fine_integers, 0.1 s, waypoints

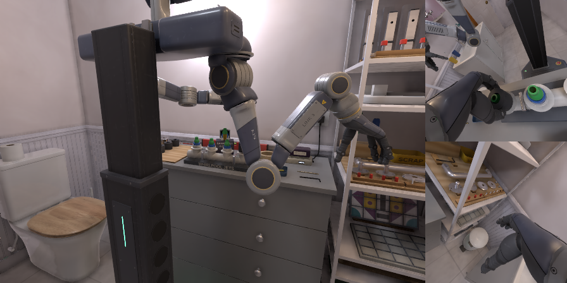R 209 -566 188, 0 1 -100, 50 -87 -1, 96, tips 15 -12 123, 21 106 124, 4 106 125, -13 107 122, -28 104 102. L 443 -125 127, 0 -1 -100, 90 43 -1, 45, tips 15 -16 124, 24 -76 125, 7 -76 126, -10 -43 56, -22 -41 51. Base. Camera -524 -485 388, 85 47 -24, 48 -88 -1
20887,-56554,18791,-30264,-8120,-19,9600,1495,-1204,12306,2111,10564,12424,395,10633,12532,-1254,10668,12163,-2815,10436,10223,44346,-12461,12678,-16755,-26569,111,4498,1496,-1585,12419,2359,-7584,12523,654,-7580,12565,-1009,-4267,5607,-2182,-4129,5112,0,0,0

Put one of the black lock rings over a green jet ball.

20915,-56614,18757,-30268,-8121,-13,9600,1492,-1201,12307,2112,10562,12425,393,10631,12533,-1256,10666,12164,-2816,10434,10224,44387,-12388,12507,-16770,-26551,72,3078,1494,-2090,12420,2356,-7283,12521,659,-7277,12565,-962,-4148,5720,-2116,-4049,5184,-21,17,1
